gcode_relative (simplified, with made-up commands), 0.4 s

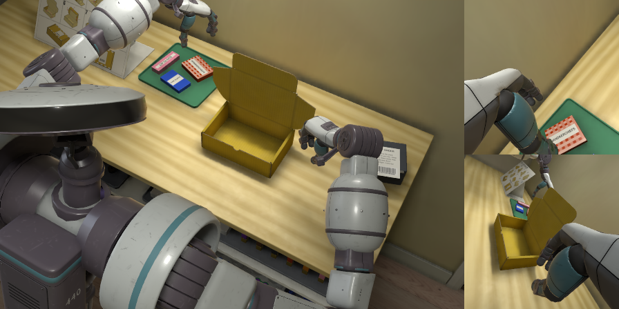R 667 -225 1008, 11 14 -98, 61 77 18, 29, tips 22 33 153, 30 83 155, 6 83 154. L 949 325 981, -1 -1 -100, -91 41 0, 92, tips 21 -2 154, 30 -114 155, 6 -114 155. Base. Camera -307 -491 2206, 55 29 -78, 50 -87 3

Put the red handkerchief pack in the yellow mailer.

T1 G91 G1 X0.0 Y0.0 Z0.0 A0.0 B0.0 C0.0 S29.3
T2 G91 G1 X-1.6 Y2.9 Z-67.6 A0.0 B0.0 C0.0 S91.3
